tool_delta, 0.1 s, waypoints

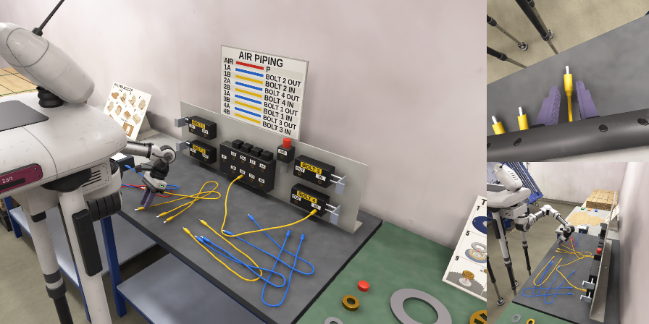R -373 828 1210, -39 86 -32, -62 1 78, 26. Base. Camera 1705, 2 46 89, 100 -4 0

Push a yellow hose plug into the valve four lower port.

R499501512499500501500 B499500500
